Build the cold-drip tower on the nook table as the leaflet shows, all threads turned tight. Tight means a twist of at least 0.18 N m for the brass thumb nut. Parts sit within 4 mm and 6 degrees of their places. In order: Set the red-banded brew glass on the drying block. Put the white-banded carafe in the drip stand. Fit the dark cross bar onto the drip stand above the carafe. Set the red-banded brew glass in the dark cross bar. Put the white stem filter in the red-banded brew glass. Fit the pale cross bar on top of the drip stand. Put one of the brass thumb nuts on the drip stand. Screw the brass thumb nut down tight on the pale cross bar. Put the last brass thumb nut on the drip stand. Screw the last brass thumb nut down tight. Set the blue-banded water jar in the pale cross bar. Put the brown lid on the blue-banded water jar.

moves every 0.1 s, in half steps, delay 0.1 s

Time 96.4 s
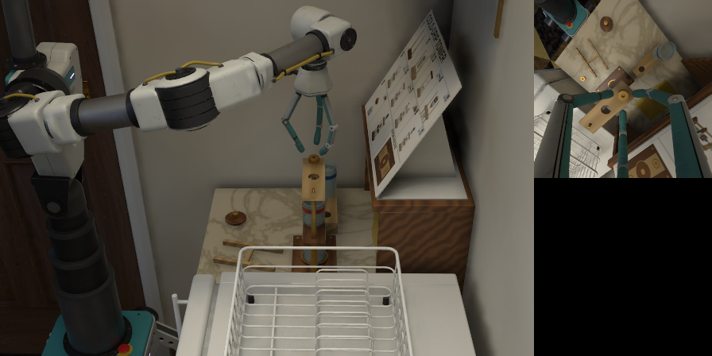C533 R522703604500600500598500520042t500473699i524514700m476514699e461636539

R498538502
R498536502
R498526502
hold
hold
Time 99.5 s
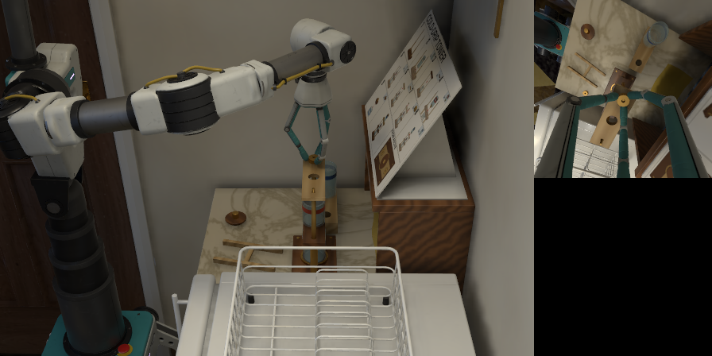C533 R522710604500600500597500476020t500484700i515507700m487509700e461638539

R500500502500644498500e500488506
R500500502500644498500
R500500502500644500500
R500500502500644500500
R502500500500644500500
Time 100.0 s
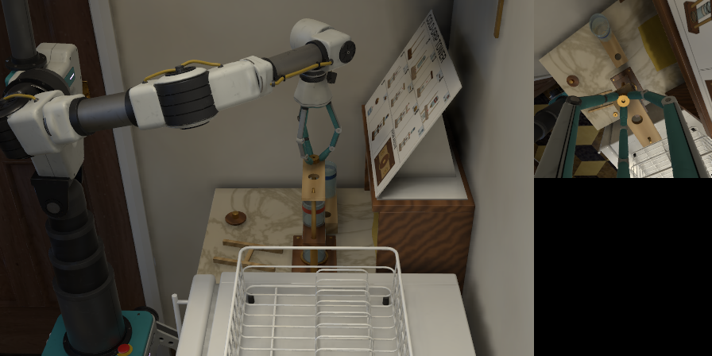C533 R522710604500600500533500406020t500484700i515507700m486510700e461636539

R500500500500644498500
R500500500500644498500e496484502
R500500500500644498500
R500500500500644500500
R498500500500644500500
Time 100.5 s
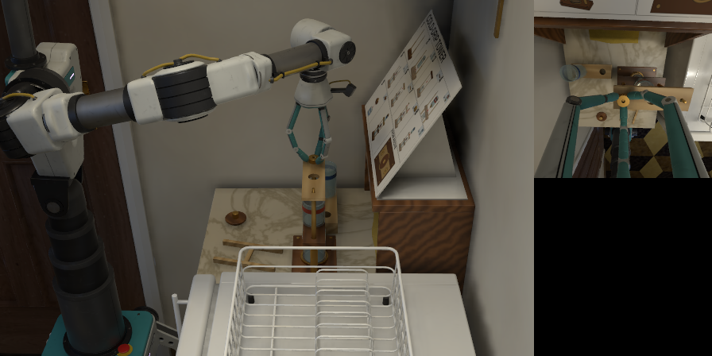C533 R523710604500600500439500421020t500485700i515507700m486510700e460633540

R498500500500644500500
R498500500498644500500e494482506
R498500500498644500500
R496500500498644500500
R496500500500644500500
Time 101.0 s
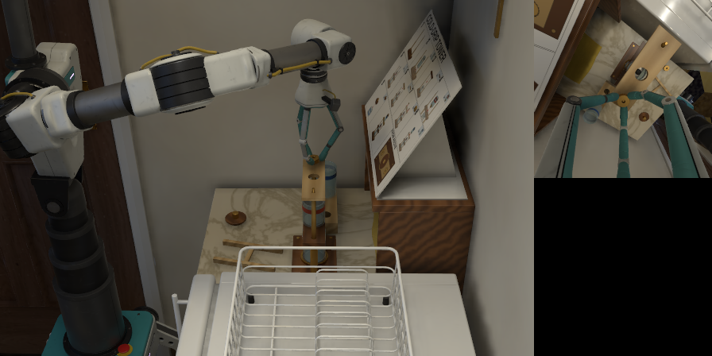C533 R523710603500600500400500509020t500485699i515508700m486510700e459629541

R496500500500644498500
R496500502500644498500
R496500502500644500500e495480512
R496500502500644500500
R496500502500644500500
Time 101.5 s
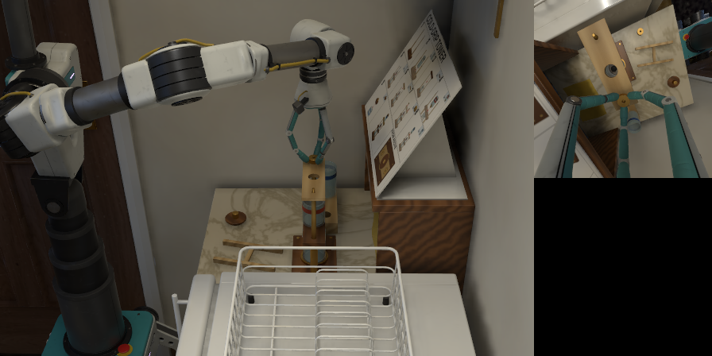C533 R522710603500600500454500589020t500485699i515508700m486510700e458625542

R496500504500644500500
R498500504500636500500
R498500504500600500500
hold
hold
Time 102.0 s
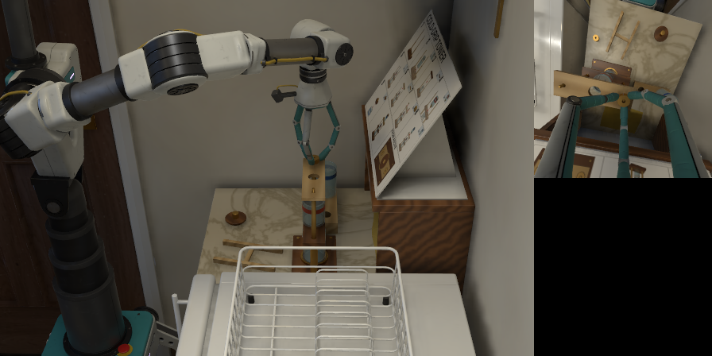C533 R522710603500600500539500592020t500485699i515508700m487510700e457621544

R498500502500506500500
hold
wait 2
R498500504500498500500t500499500i499500500m500499500
R498500504500494500500t500499500i500500501m500500501
R498500504500484500500i501500500m499500500
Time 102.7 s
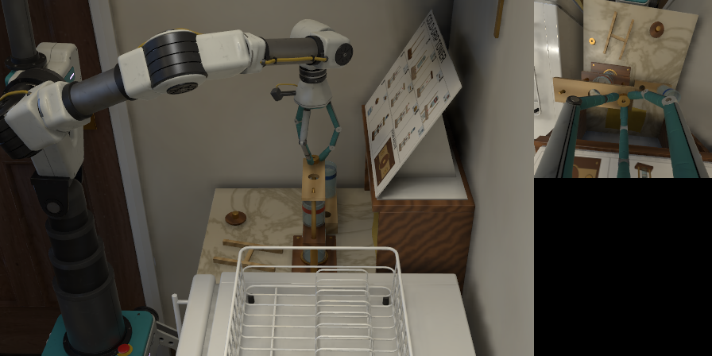C533 R522710603500600500545500589021t500484700i516508700m486510700e457620545

R498498502500468500500t500499500i501501500m499501500
R498498502500434500500t500498500i502501499m498501499
R498498502500398500500t500498500i503502500m498502500
R498498502500372500500t500493500i506504500m494503500
R498496502500362500500i504503500m495502500e508522492
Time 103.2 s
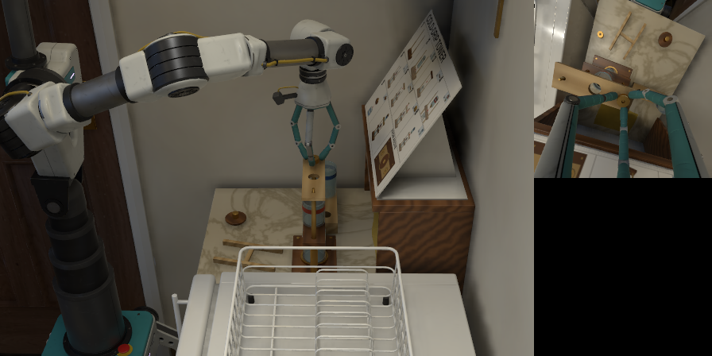C533 R522711603500600500516500599027t500481700i518509700m483512700e457622544

R498498502498358500500m496500499
R498498502498358500500
R498498504500356500500
R498498502500356500500
R498498502500356500500
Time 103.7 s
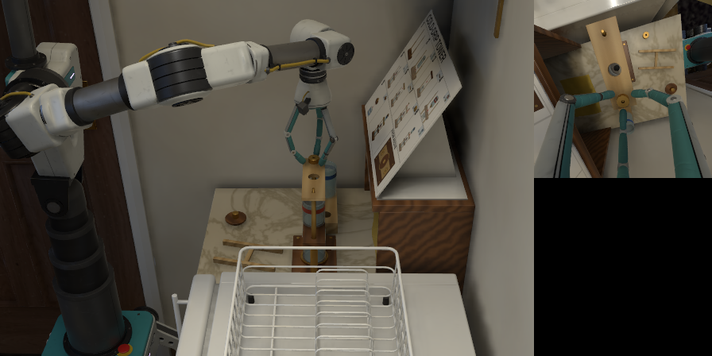C533 R522711603500600499427500568038t500475700i522512700m478513699e458626542

R498496502500358500500
R498498504500358500500e506520496
R498498504500358500500
R498498502500356500500
R498498502500356500500i499501500
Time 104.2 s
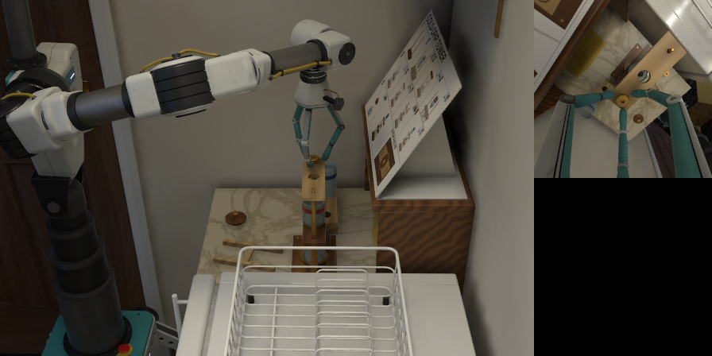C533 R522711603500600500403500476038t500475700i522512700m478513699e459630540

R498498502500356500500
R498498502498356500500
R498498502498356500500e504514500
R498498502500356500500
R498498502500358500500
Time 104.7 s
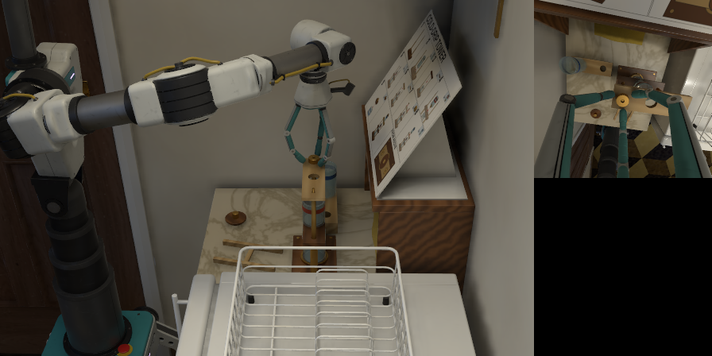C533 R522711603500600500468500405037t500475700i521513700m478513699e460634539

R498498502500358500500
R498496502500358500500
R498498502500356500500
R498498504500356502500e502510500
R498498502500356502500
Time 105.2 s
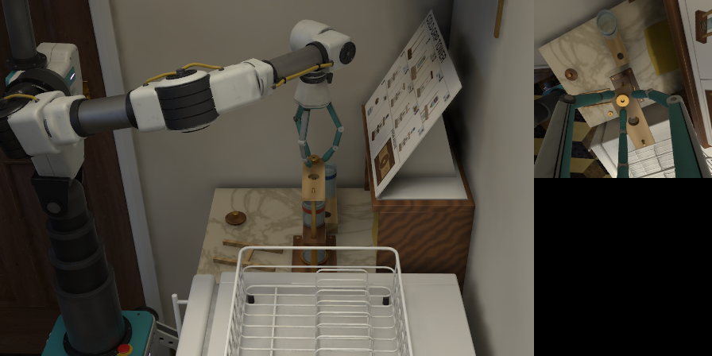C533 R522711603500600500562500421037t500475700i521513700m478513699e461637538

R498498504498356500500
R498498504500362500500
R498498502500386500500
R498498502500416500500
R498496502500450500500
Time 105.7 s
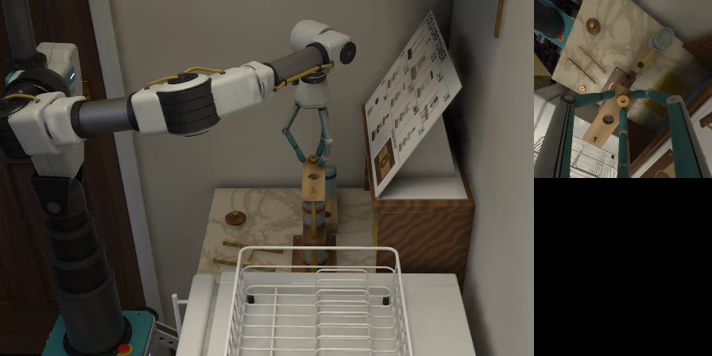C533 R522711603500600500600500506037t500475700i521513700m478513699e461639538

hold
hold
R498498502
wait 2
R496496502498502500500t500506500i495496500m505497500
R496496502498504500500m509494500
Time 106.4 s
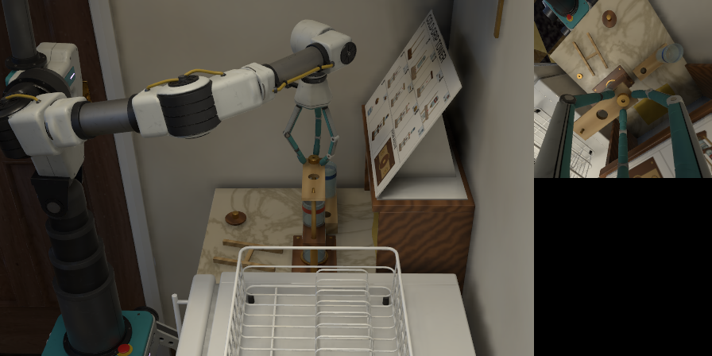C533 R522711603500600500596500527037t500475700i521513700m478513699e461640538

R496496504500506500500t500506500i495497500m504497500
R496496504500508500500t500506500i495497500m504497500
R498498502500514500500t500503499i495497498m503498499
R498498502500528500500t500507497i489494495m510494496
R498498502500564500500t500511495i483490492m517490493
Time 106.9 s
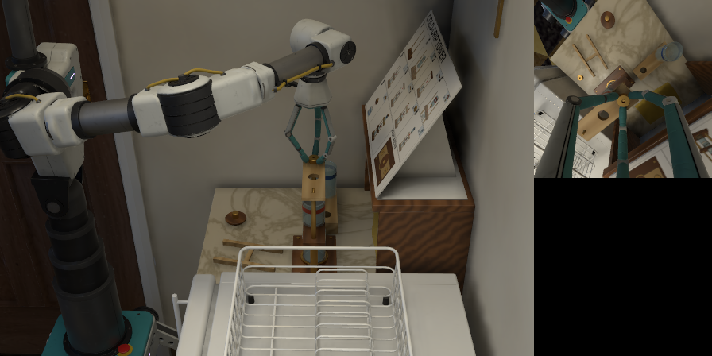C533 R522710603500600500597500523023t500484700i516509700m484509700e461639538

R498496502500600498500t500513495i481490492m518489492
R498496502500630498500t500512496i481491493m517489493
R498496502500642498500i481492493e496486500
R498496502500646500500t500509497i484495495m514491495
R498496502500648500500t500508497i485495495m512491495
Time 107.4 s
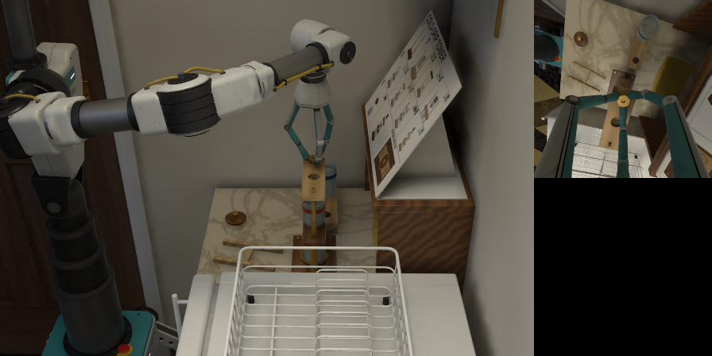C533 R522711604500600500591500459020t500485698i515507699m486508699e461638538

R498496500500648500500t500510497i483494494m515490494
R496496500500648500500
R496496500500648500500m515491494e498486504
R496496502498648498500t500512496i480493493m516490493
R496496502498648498500t500514495i478492492m518488492
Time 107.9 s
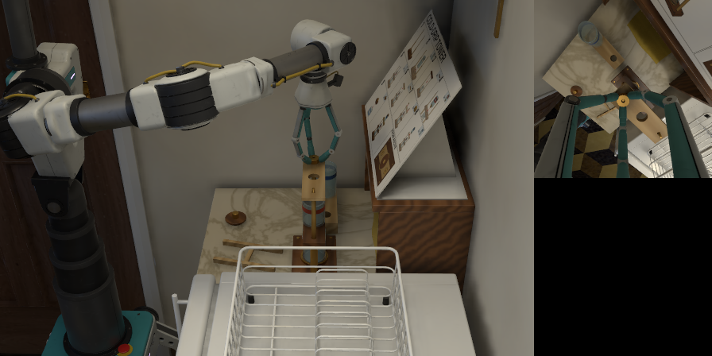C533 R522711604500600500512500401020t500484698i515507699m486508699e461635539

R496496502498648498500i479492492
R496496500500648500500
R496496502500648500500m519489492e498486508
R496496502500648500500
R496496502500648498500
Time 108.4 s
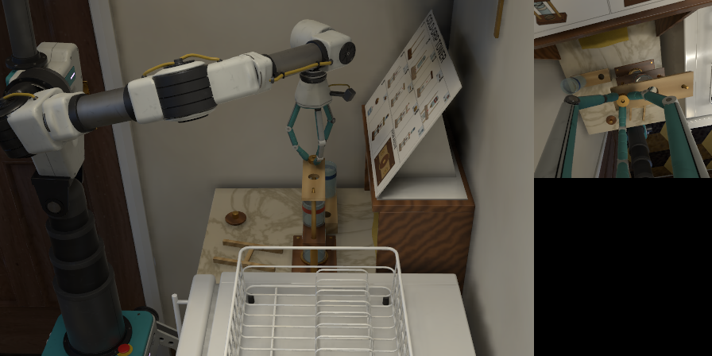C533 R522711603500600500421500438020t500484698i515507699m486507699e460632540

R496496502500648498500
R496496502500648498500e496482508
R496496502500648500500t500509498i486496496m513492495
R496496502500648500500t500510497i485496495m514492494
R496496502500648500500t500509498i486496496m514492495
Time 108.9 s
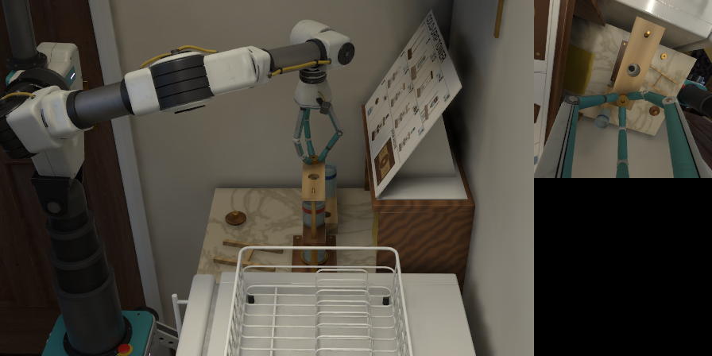C533 R522711603500600500407500535020t500484698i514508699m485507699e459628541

R496496502500648500500t500509497
R496496502500648500500i487495496e495476516
R498498504500648500500
R498496502500648500500
R498498504500640498500
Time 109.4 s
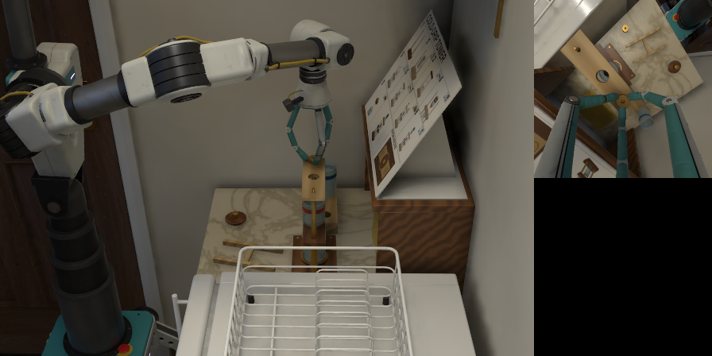C533 R522711603500600500482500598020t500485698i514509699m484507699e457623543

R498496502500602498500
R498496502500558500500
R498496502500524500500
Ri487494495m516492494
hold
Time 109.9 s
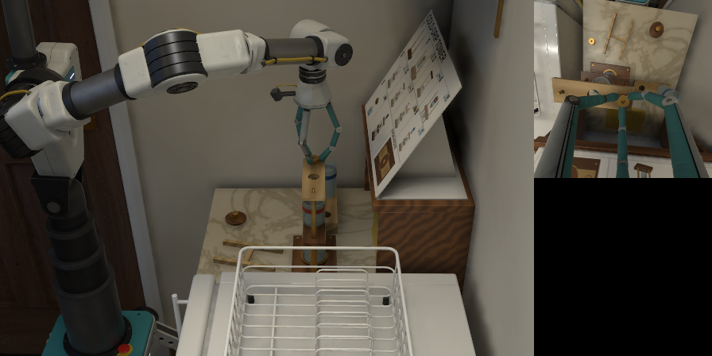C533 R522711603500600500545500589020t500485698i514509699m485508699e456620545

hold
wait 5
R498496502500498500500t500504499i493497498m508496497
R498496502500494500500t500499500i500500501m500500501
R498496502500484500500i501500500m499500500
R498496502500470500500t500499500i501501500m499501500
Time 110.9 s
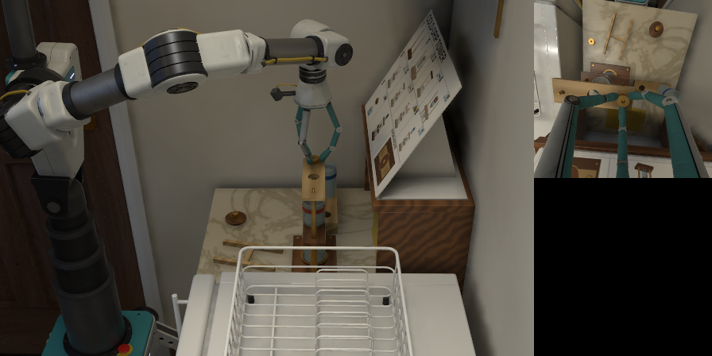C533 R522711603500600500545500589023t500483699i515509700m484508700e456620545

R498496502498434500500t500498500i502501499m499501499
R498498502498400500500t500497500m498502500
R498498502500372500500t500494500i505503500m496503500
R498498502500362500500
R498498502500358500500t500496501
